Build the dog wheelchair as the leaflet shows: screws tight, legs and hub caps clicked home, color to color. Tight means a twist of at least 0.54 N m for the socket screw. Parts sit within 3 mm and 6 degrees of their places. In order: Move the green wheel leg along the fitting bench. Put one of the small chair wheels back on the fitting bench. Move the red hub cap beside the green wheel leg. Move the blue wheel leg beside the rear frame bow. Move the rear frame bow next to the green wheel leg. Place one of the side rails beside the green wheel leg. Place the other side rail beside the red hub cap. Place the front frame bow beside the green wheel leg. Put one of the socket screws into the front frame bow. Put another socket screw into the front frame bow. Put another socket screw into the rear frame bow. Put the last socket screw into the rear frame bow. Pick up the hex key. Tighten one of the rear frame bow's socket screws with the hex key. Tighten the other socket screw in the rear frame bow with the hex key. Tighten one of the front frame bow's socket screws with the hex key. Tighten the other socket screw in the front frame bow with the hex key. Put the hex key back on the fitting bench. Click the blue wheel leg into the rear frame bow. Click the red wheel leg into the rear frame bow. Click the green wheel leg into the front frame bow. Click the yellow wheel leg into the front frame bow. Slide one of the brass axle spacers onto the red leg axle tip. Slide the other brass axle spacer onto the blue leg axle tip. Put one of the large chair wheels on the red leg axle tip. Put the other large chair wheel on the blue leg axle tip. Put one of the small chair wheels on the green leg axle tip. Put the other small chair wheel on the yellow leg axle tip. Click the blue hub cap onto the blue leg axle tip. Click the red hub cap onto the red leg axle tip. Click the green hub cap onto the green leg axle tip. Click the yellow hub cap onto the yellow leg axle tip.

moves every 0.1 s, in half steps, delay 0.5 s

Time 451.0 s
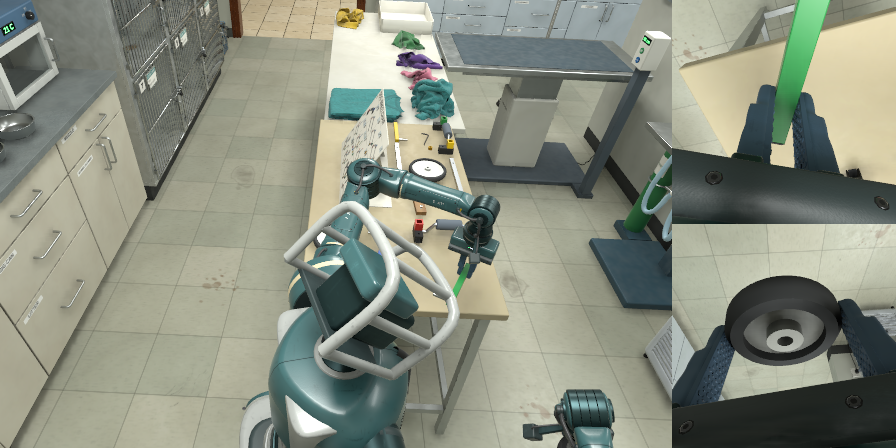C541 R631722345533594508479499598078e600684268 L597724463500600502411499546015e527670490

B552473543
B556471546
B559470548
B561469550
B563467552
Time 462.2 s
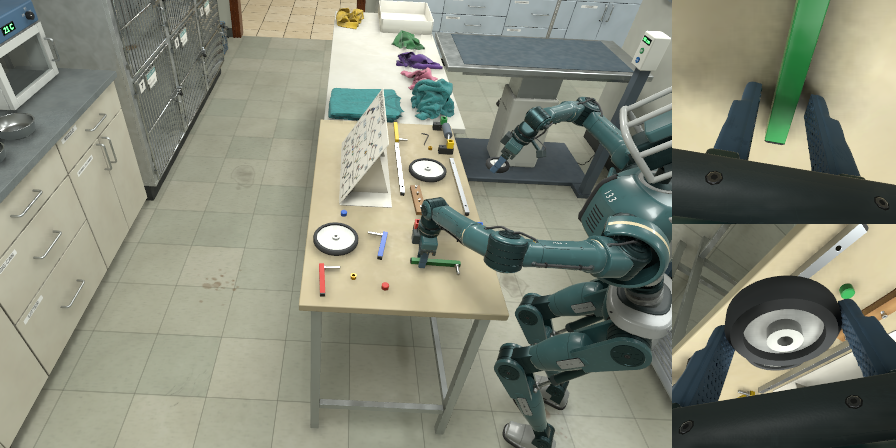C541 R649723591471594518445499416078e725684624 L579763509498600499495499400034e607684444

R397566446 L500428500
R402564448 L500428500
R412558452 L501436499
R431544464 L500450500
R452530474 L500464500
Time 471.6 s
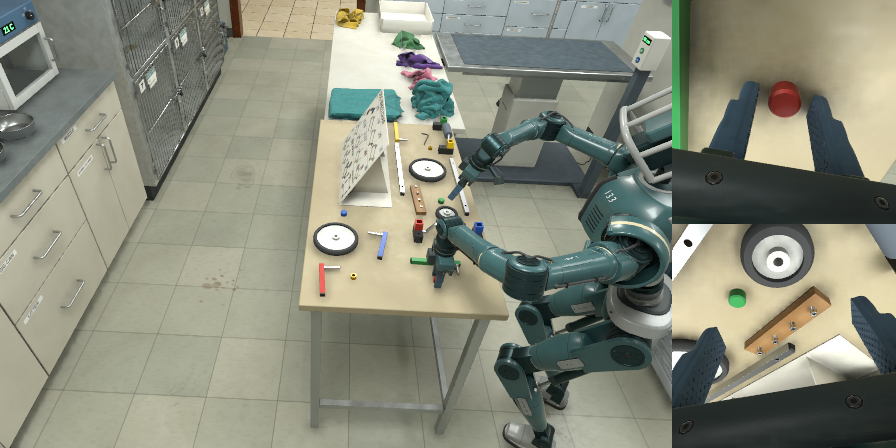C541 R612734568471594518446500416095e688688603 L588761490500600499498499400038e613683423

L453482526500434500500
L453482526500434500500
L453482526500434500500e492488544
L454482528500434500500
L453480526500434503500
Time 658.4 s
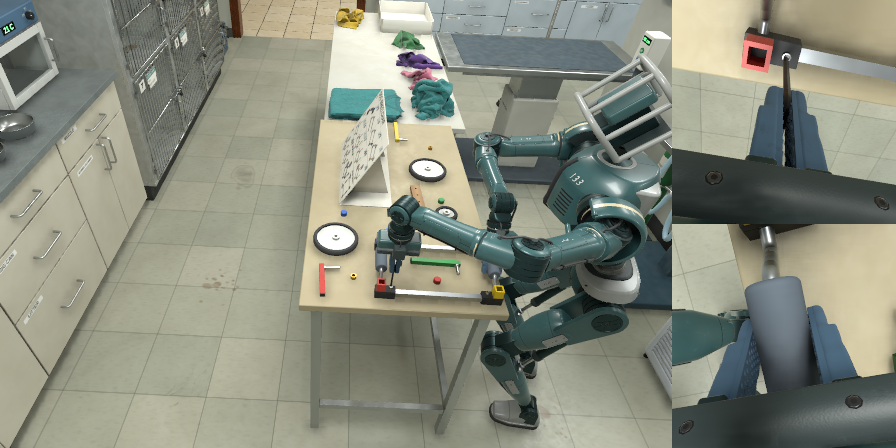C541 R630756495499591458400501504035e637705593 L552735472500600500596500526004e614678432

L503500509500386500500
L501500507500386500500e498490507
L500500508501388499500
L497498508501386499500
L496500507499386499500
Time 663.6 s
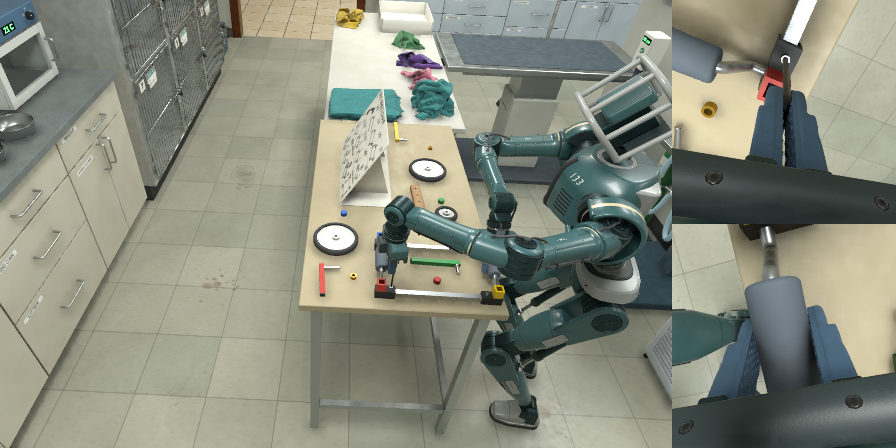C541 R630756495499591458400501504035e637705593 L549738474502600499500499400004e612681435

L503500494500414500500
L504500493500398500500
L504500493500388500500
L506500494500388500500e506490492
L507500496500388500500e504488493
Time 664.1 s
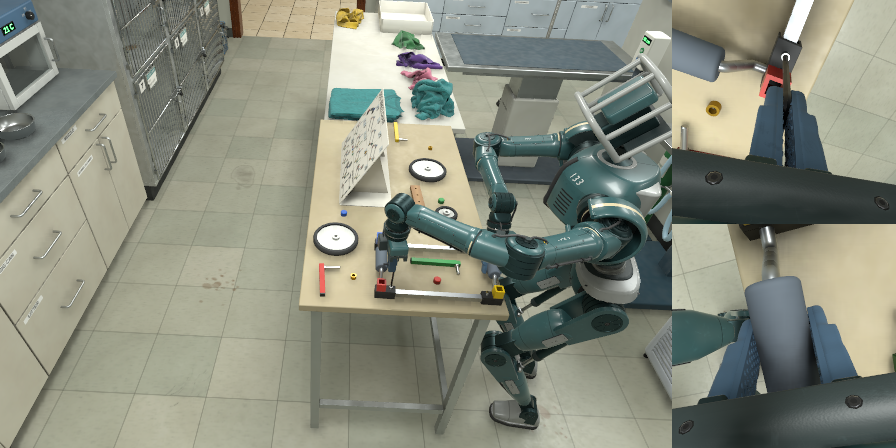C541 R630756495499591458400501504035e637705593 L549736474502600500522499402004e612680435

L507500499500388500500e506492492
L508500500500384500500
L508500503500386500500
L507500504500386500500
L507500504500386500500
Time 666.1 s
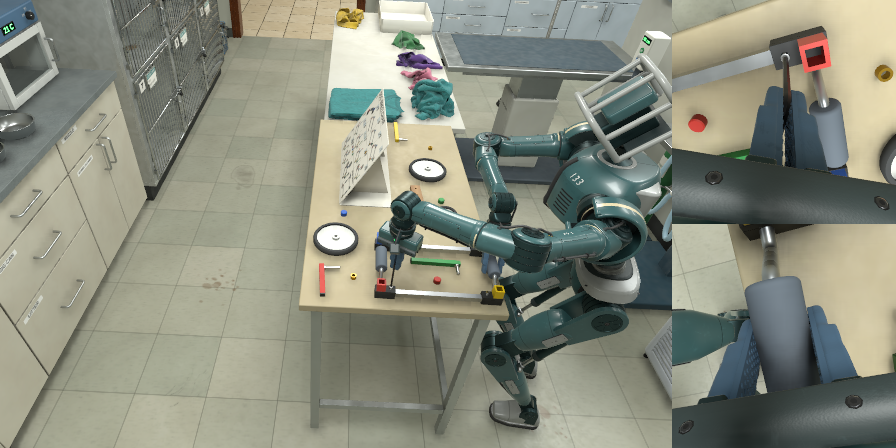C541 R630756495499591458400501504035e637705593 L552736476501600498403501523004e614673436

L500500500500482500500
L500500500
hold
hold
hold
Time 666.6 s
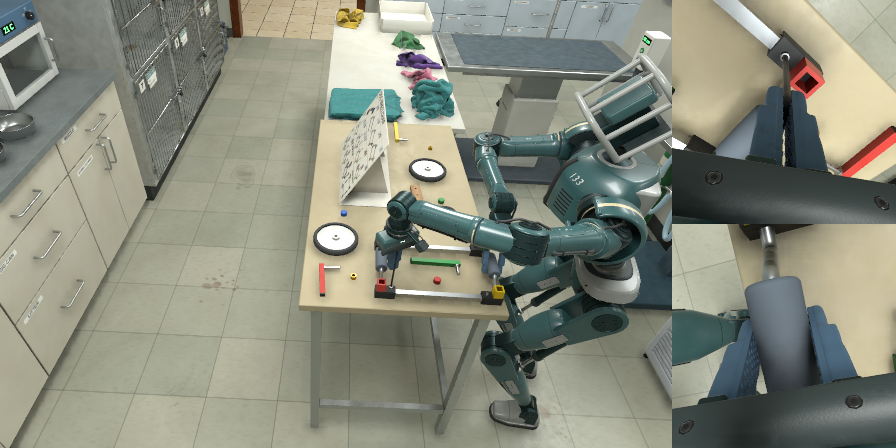C541 R630756495499591458400501504035e637705593 L550736476501600499417500445004e613672438

L501502501
hold
L500506500
L500508500500504500500
L501508501500528500500
L504504501500558500500
L507502502500586500500
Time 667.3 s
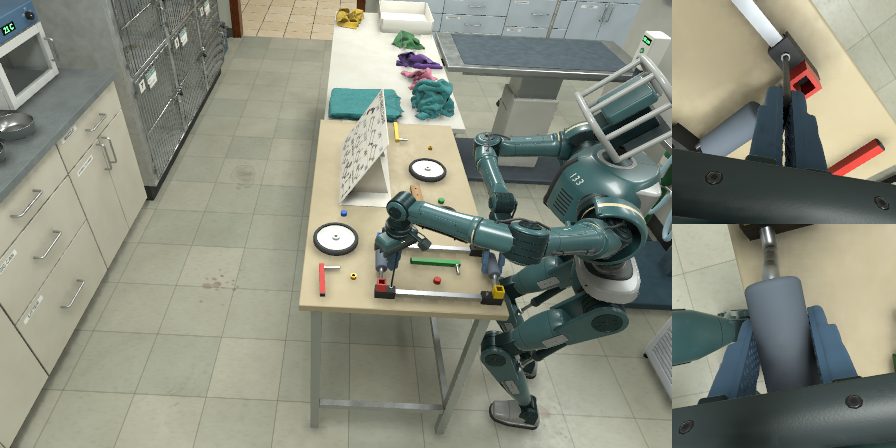C541 R630756495499591458400501504035e637705593 L550736476501600499418500442004e613672438

L507502502500604500500
L507502499500614500500e503502492
L509502497500616500500
L507502496500616500500
L506502494500614500500
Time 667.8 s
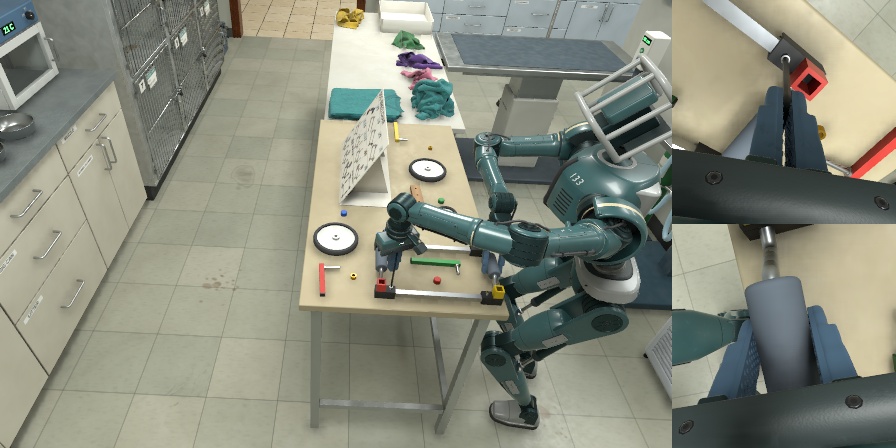C541 R630756495499591458400501504035e637705593 L551738477500600498401500488004e613673437

L504502493500614500500
L503502492500616500500
L500502492500618500500e503506492
L500502492500616500500
L497502491500616500500
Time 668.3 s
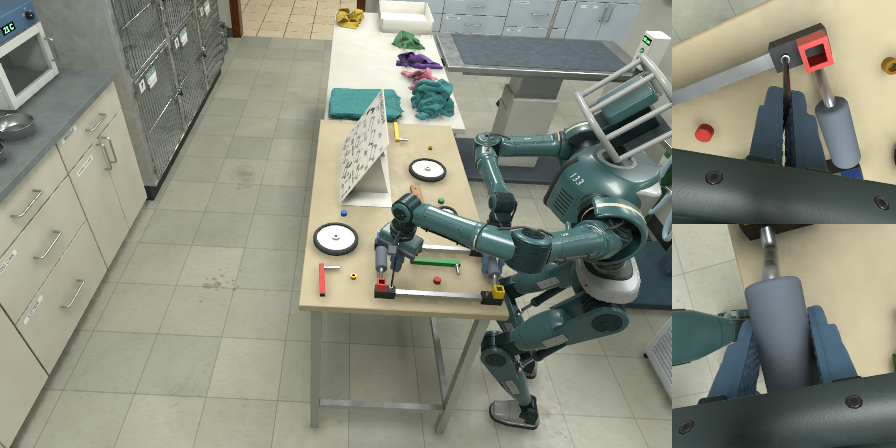C541 R630756495499591458400501504035e637705593 L553738476500600499434501575004e614675434

L497502491500616500500
L496502493500616500500e501504499
L494502494500616500500e500500503
L493502496499616501500
L492502497500618500500
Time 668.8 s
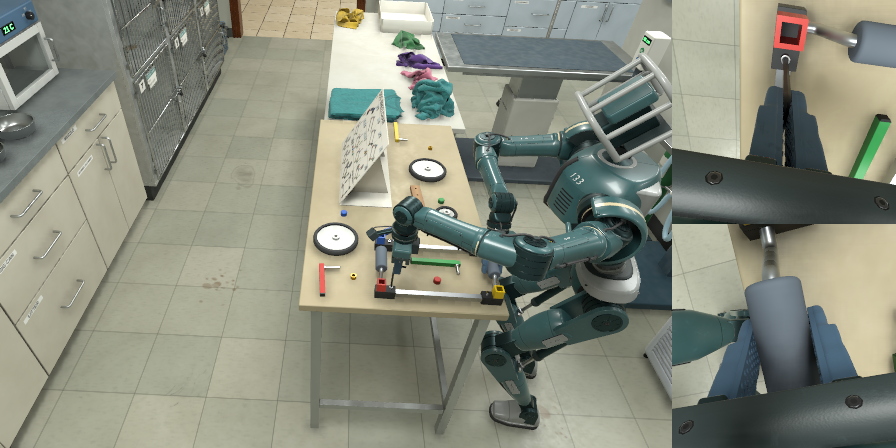C541 R630756495499591458400501504035e637704593 L553738474500600500535500594004e615677431

L490502498500616500500
L490502501500616500500
L491502503501616501500
L493502504501618501500e494502508
L494502506499616501500e496498510
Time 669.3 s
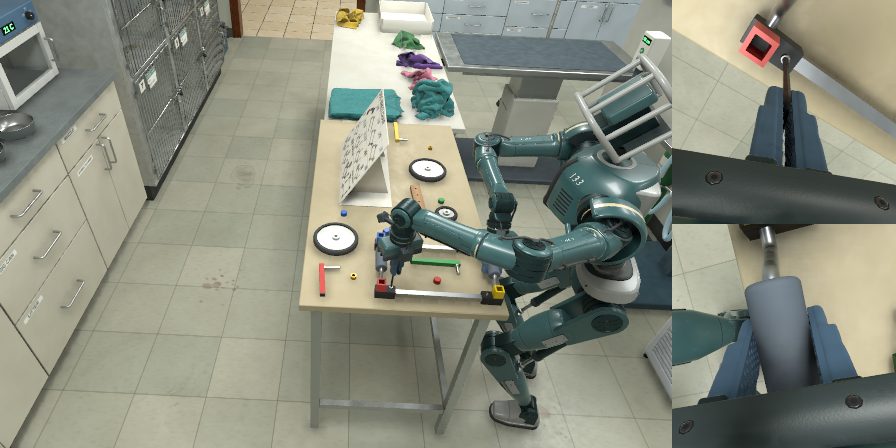C541 R630756495499591458400501504035e636705593 L552738472501600501599499513004e614679432

L496502507499614501500e496498510
L496502507500606500500e494506508
L498500507500590500500e499504504
L499496504500552500500
L500492500500514500500
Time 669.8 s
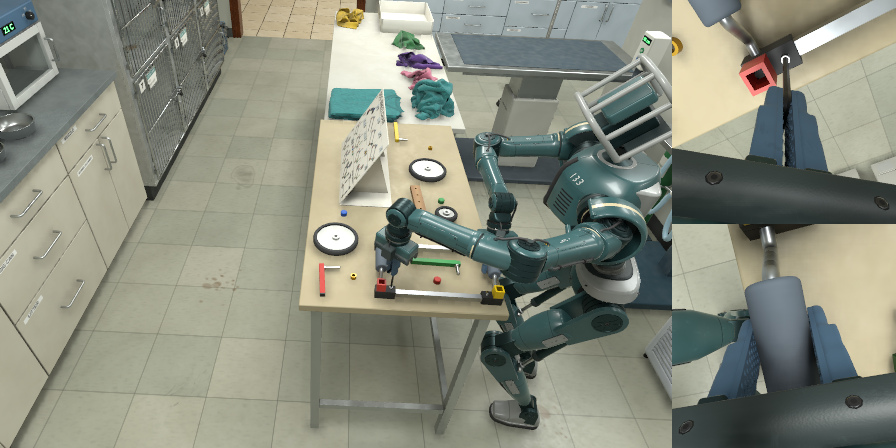C541 R630756495499591458400501504035e637705593 L550738473502600500559499419004e613680434

L500488500500490500500
L500486500501478501500
L500490497500460500500
L501498496500440500500
L503502494500416500500
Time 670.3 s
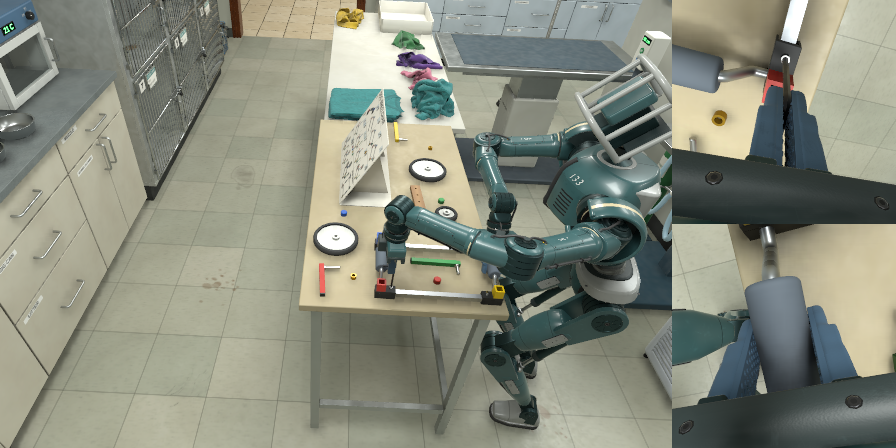C541 R630756495499591458400501504035e636705593 L549738474502600499500499400004e612680435

L504500493500396500500
L504498493500390500500
L506500494500388500500e506490492
L507500496500386500500
L507500499500386500500
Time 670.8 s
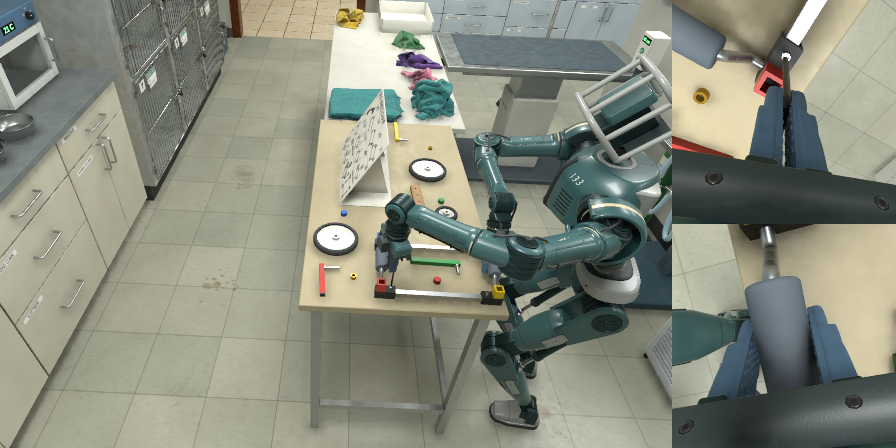C541 R630756495499591458400501504035e636705593 L550736474502600500545499411004e613680434

L508500500500384500500
L510500502500386500500
L508500503500388500500e504490496
L506500506500386500500e503488500
L504500507500386500500e501490501
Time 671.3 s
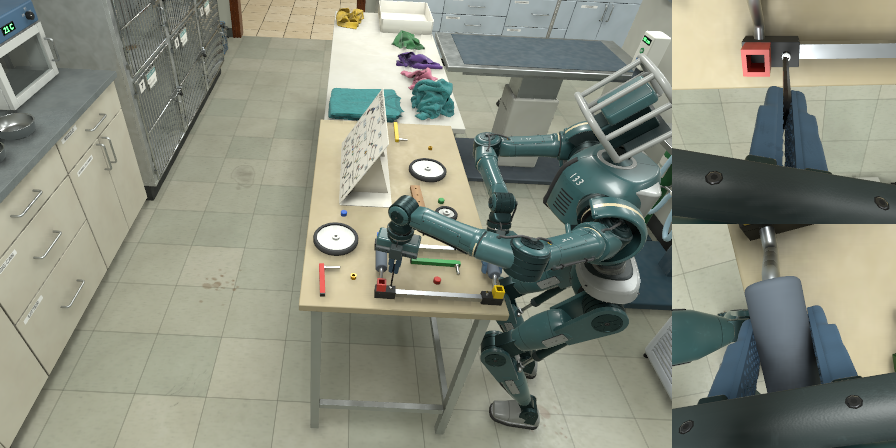C541 R630756495499591458400501504035e637705593 L551736472501600500600499506004e614678432

L504500507500386500500e500492503
L504500507500386500500e499494504
L501500507500386500500e498492507
L498500507500386500500
L497500508500388500500
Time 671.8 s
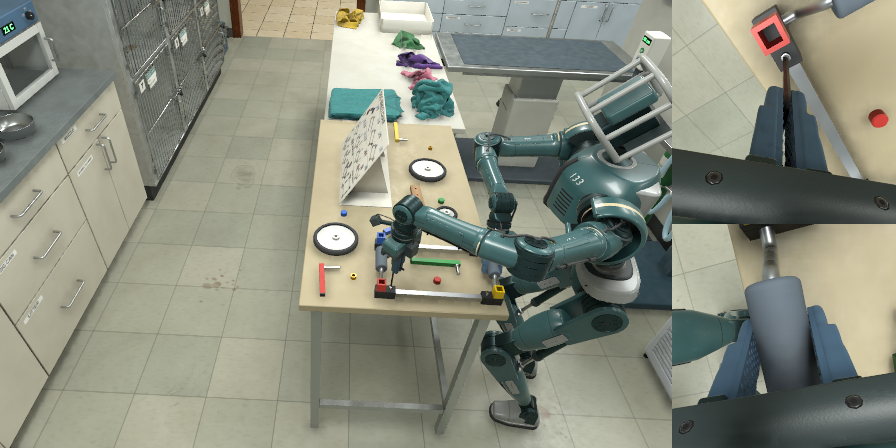C541 R630756495499591458400501504035e637705593 L553736474499600500544500590004e615676431

L496500507500386500500
L494500506500386500500
L493498504500386500500e496486515
L493498504500386500500
L493500501500386500500
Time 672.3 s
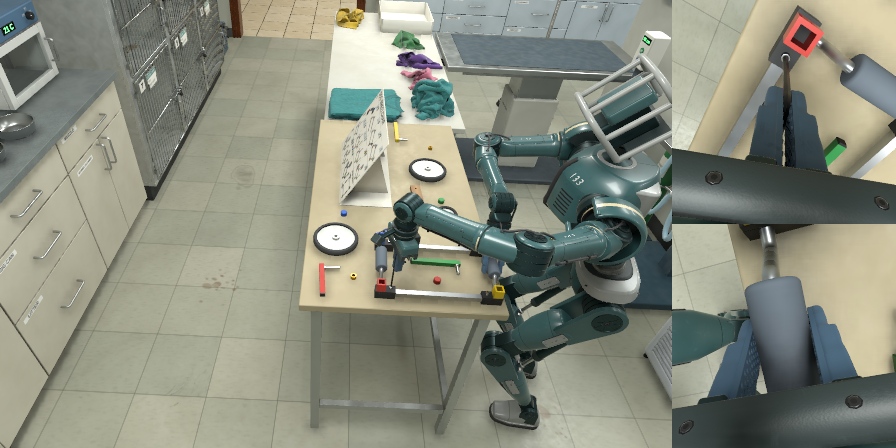C541 R630756495499591458400501504035e637705593 L553736475499600499452501588004e615674433

L493502498500390500500
L493502498500396500500
L494502500500412500500
L496502499500446500500
L499502499500480500500
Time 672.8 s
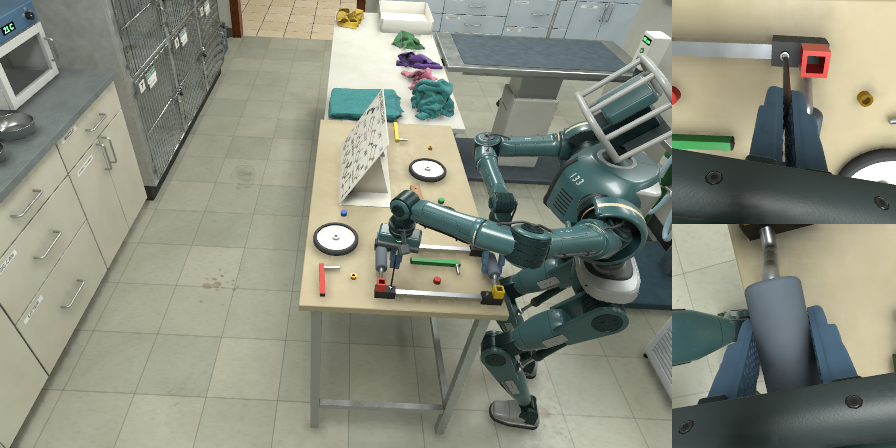C541 R630756495499591458400501504035e637705593 L551736476500600498400500501004e613672436

hold
hold
hold
hold
hold
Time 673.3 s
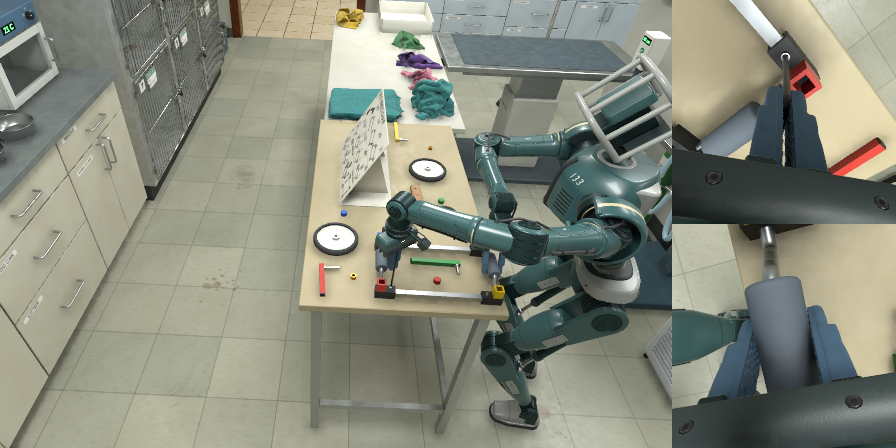C541 R630756495499591458400501504035e637705593 L550736476501600498419500442004e613672438

L500502500
L500506500
L501508499500506500500
L503508500500528500500
L504504501500558500500
L507502502500586500500
L507502502500606500500e503504492
L507502499500614500500
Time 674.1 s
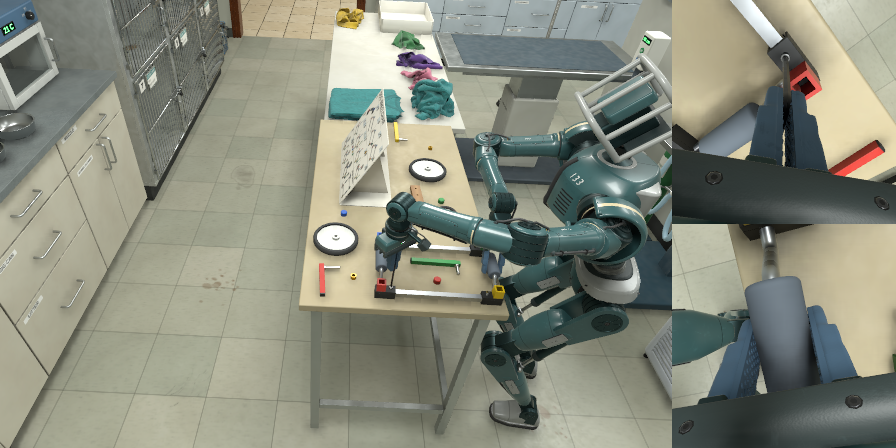C541 R630756495499591458400501504035e637705593 L550737476501600498416500445004e613672438

L509502497500616500500
L507502496500614500500
L506502494500616500500e504504490
L504502493500616500500e503502492
L503502492500616500500
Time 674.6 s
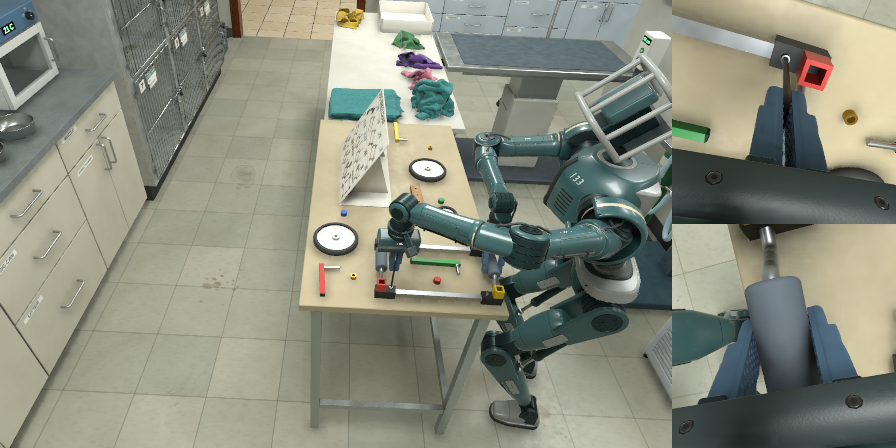C541 R630756495499591458400501504035e637705593 L552738476500600498402500521004e613674436

L503502492500616500500
L500502492499616501500
L497502491500616500500
L496502493500616500500
L496502493500616500500e500502500
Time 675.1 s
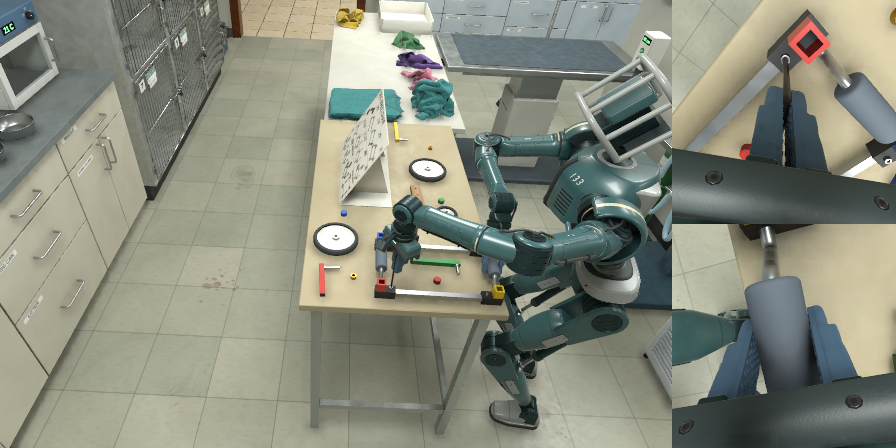C541 R630756495499591458400501504035e637705593 L553738475500600500471500596004e615675432

L494502494499616501500
L493502496500616500500
L492500497500616500500
L492500500500616500500
L490502501500616500500
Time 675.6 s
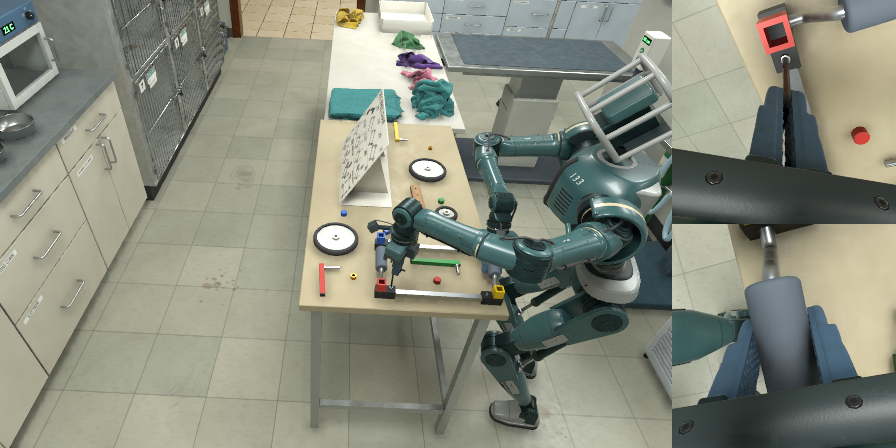C541 R630756495499591458400501504035e637705593 L553738473500600501571500570004e615678431

L491502503500616500500e496500510
L493502504501616501500
L494502506501616501500
L496502507500614500500
L497500508500606500500
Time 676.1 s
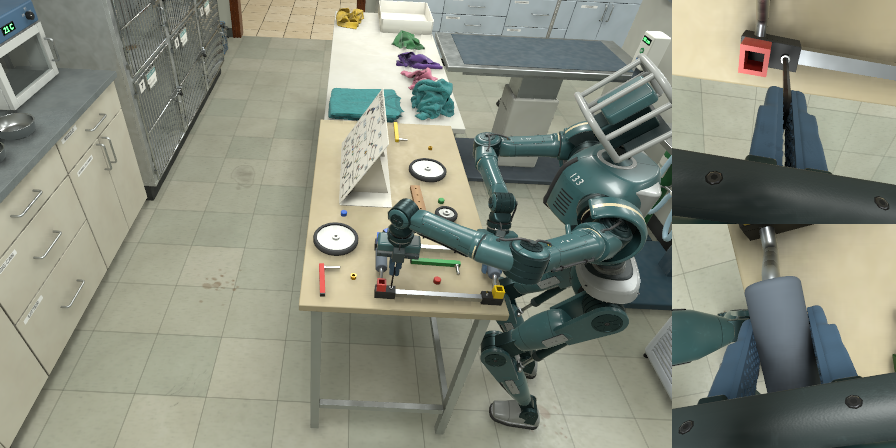C541 R630756495499591458400501504035e637705593 L551738472502600500592498460004e614680433

L498500507501592501500
L500496503501552501500
L500492500500512500500
L500488500500490500500
L500486500500478500500
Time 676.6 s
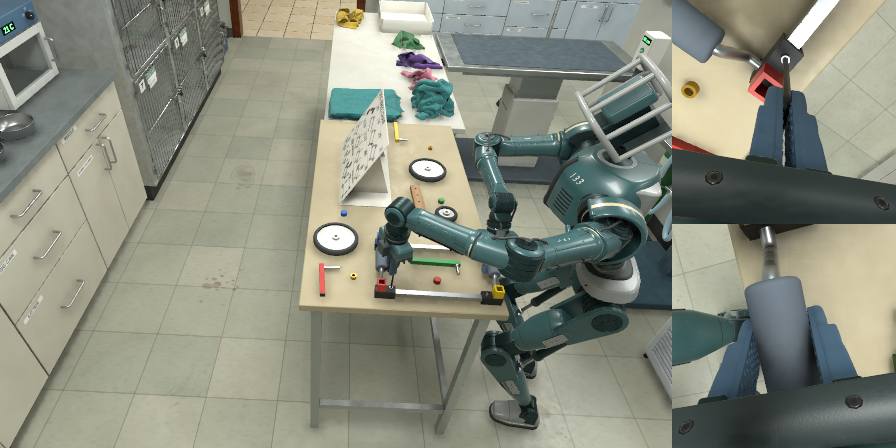C541 R630756495499591458400501504035e637705593 L549738474502600499522499402004e612681435

L500490497500460500500e503486500
L500498494500440500500
L503502494500416500500
L504502493500396500500
L504500493500388500500
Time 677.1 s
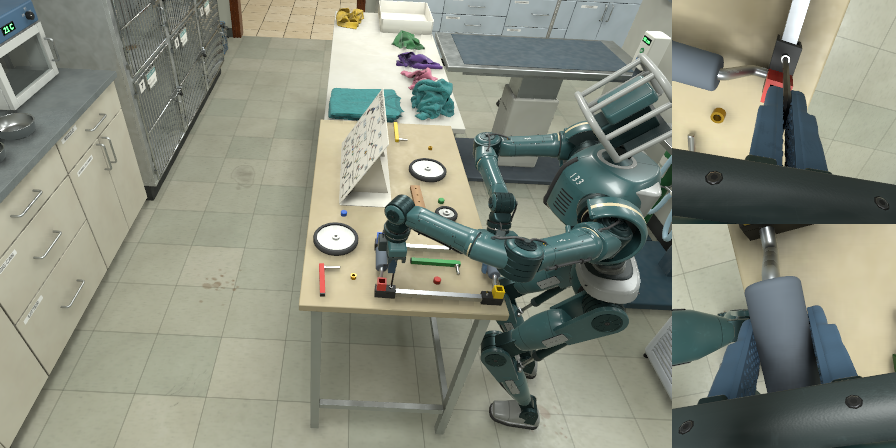C541 R630756495500591458400501504035e637705593 L549736474502600500511499401004e612681435

L506500494500388500500
L509500497500386500500
L509500497500386500500e504490493
L507500499500386500500e506488494
L508498503500386500500
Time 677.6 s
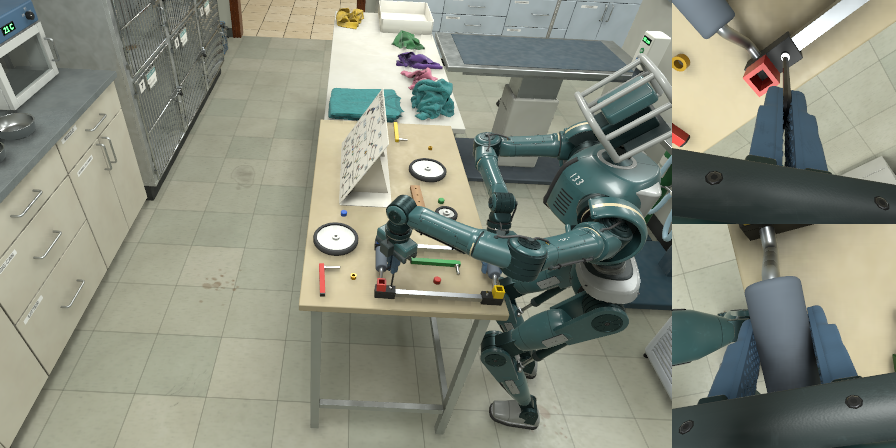C541 R630756495500591458400501504035e637705593 L550736473501600500583499445004e613679433

L507500504500388500500
L507500504500388500500
L506500506500386500500
L504500507500386500500e500490503
L503500509501386499500e498486507
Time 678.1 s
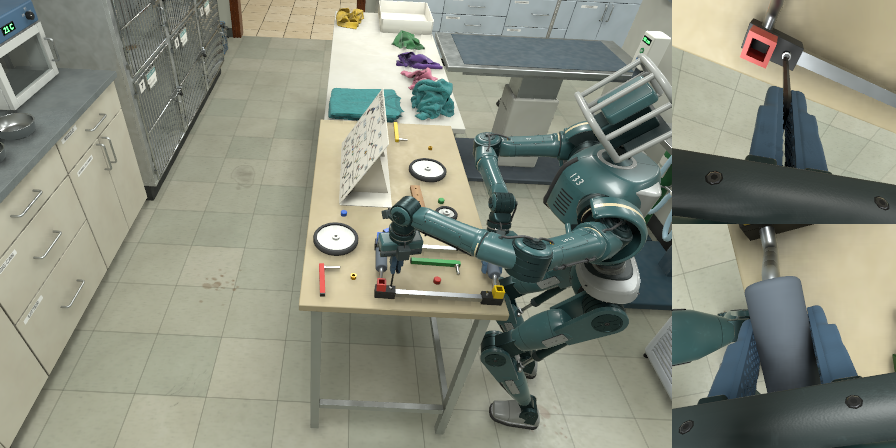C541 R630756495499591458400501504035e636705593 L552736473500600500589500546004e615678431

L500500508500386500500e497490508
L498498507500386500500
L498500507500386500500
L496500507500388500500e497486514
L496500507499386499500
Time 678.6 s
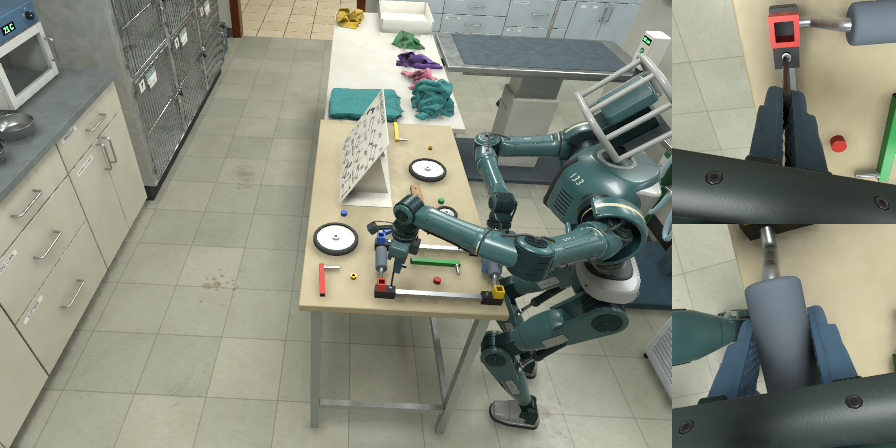C541 R630756495500591458400501504035e637705593 L553736474500600500514500599004e615675431

L494498506500386500500
L491500503500388500500
L493500501500388500500
L493502498500388500500
L493502498500396500500
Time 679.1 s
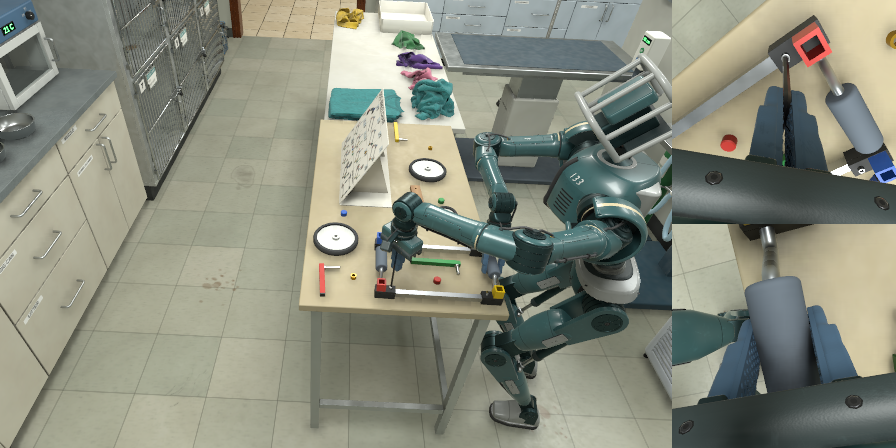C541 R630756495500591458400501504035e636705593 L553736476500600498414501552004e614673435

L493502498500410500500
L496502499500446500500
L499502499500482500500
L500500500
hold
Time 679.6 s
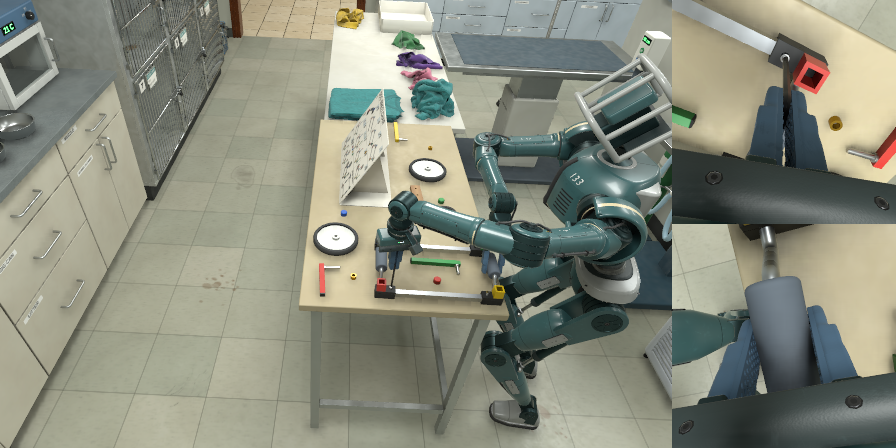C541 R630756495500591458400501504035e637705593 L551736476501600498407500463004e613672437

L500500500500500500500
hold
L501504501
L501506501
L500508500500504500500
L503508500500528500500e500498500
L504504501500558500500
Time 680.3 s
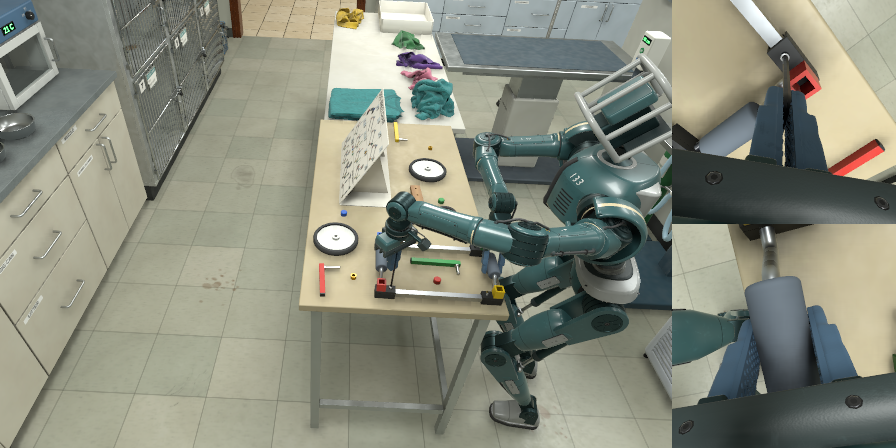C541 R630756495500591458400501504035e637705593 L550736476501600498419500442004e613672438

L507502502500588500500
L507500502501606499500
L507500499501614499500
L509502497500616500500
L507502496500614500500e507502487
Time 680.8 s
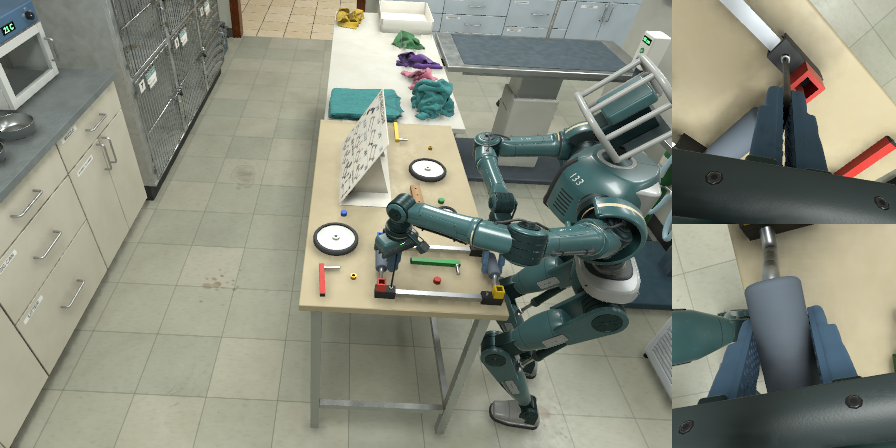C541 R630756495500591458400501504035e637705593 L551738476501600498408500461004e613672438

L506500494500616500500
L504500493500616500500
L504502493500616500500
L503502492500614500500
L500502492500616500500
